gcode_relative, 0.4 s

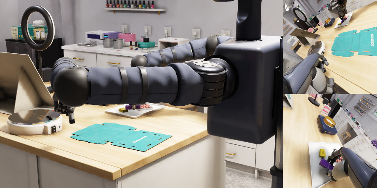R 676 -257 41, 0 0 -100, 72 -69 0, 15, tips 15 32 124, 23 63 125, 6 62 125, -9 40 58, -21 39 53. L 557 221 106, 0 0 -100, -76 66 0, 27, tips 16 -18 106, 16 -76 107, 6 -44 74, -10 -40 66, -22 -39 60. Base. Camera -500 1237 538, 59 -78 -23, -80 -60 -2

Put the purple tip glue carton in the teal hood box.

T1 G91 G1 X-35.3 Y44.7 Z29.8 A-0.2 B0.0 C23.1 S0.6
T1 M100 (thumb) -1.1 0.7 0.2
T1 M100 (ring) -0.9 0.9 -0.7
T1 M100 (little) -0.4 1.0 -1.2
T2 G91 G1 X0.0 Y0.0 Z0.0 A0.0 B0.0 C0.0 S27.0
